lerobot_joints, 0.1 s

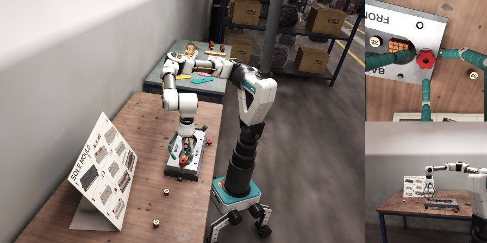R joints 107 2 -99 78 -77 84 -146, 495 164 105, 0 0 -100, 77 64 0, 60, tips 0 -36 200, 31 18 199, -31 18 200. Torso joints 284. Base. Camera 876 994 900, -34 -77 -55, -93 36 7
{"j1.pos": 106.6, "j2.pos": 2.3, "j3.pos": -98.6, "j4.pos": 77.9, "j5.pos": -77.4, "j6.pos": 84.5, "j7.pos": -145.8, "grip.pos": 34, "thumb_x.pos": 0.0, "thumb_y.pos": -36.0, "thumb_z.pos": 199.8, "index_x.pos": 31.2, "index_y.pos": 18.3, "index_z.pos": 199.4, "middle_x.pos": -31.5, "middle_y.pos": 18.2, "middle_z.pos": 199.5, "t1.pos": 284.3, "forward.pos": 0.0, "left.pos": 0.0, "turn_left.pos": 0.0}

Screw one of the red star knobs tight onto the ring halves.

{"j1.pos": 105.7, "j2.pos": 2.3, "j3.pos": -99.1, "j4.pos": 78.0, "j5.pos": -78.1, "j6.pos": 83.6, "j7.pos": -145.2, "grip.pos": 28, "thumb_x.pos": 0.0, "thumb_y.pos": -30.3, "thumb_z.pos": 199.8, "index_x.pos": 27.3, "index_y.pos": 15.3, "index_z.pos": 199.4, "middle_x.pos": -27.5, "middle_y.pos": 15.3, "middle_z.pos": 199.5, "t1.pos": 284.3, "forward.pos": 0.0, "left.pos": 0.0, "turn_left.pos": 0.0}
